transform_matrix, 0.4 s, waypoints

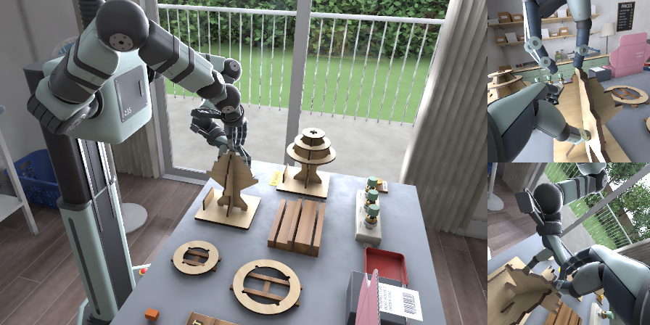R 416 37 229, 0 0 -100, 1 100 0, 22, tips 12 21 105, 18 56 105, 4 56 106, -10 56 102. L 416 35 142, 26 -67 -69, -96 -14 -22, 65, tips 12 0 104, 18 -78 105, 3 -78 105, -10 -78 102. Base. Camera 683 -836 710, -22 83 -51, 96 27 1
right matrix: -1.000 0.005 -0.004 0.416 0.005 1.000 0.001 0.037 0.004 0.001 -1.000 0.229; gripper: 0.022; thumb: 0.012 0.021 0.105; index: 0.018 0.056 0.105; middle: 0.004 0.056 0.106; ring: -0.010 0.056 0.102
left matrix: -0.050 -0.964 0.263 0.416 -0.729 -0.145 -0.669 0.035 0.683 -0.225 -0.695 0.142; gripper: 0.065; thumb: 0.012 0.000 0.104; index: 0.018 -0.078 0.105; middle: 0.003 -0.078 0.105; ring: -0.010 -0.078 0.102
base: 0.000 0.000 0.000

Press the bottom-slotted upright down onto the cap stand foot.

right matrix: -1.000 0.005 -0.003 0.416 0.005 1.000 0.003 0.036 0.003 0.003 -1.000 0.227; gripper: 0.020; thumb: 0.012 0.023 0.105; index: 0.017 0.056 0.105
left matrix: -0.050 -0.964 0.263 0.417 -0.729 -0.145 -0.669 0.034 0.683 -0.225 -0.695 0.141; gripper: 0.066; thumb: 0.013 0.000 0.105
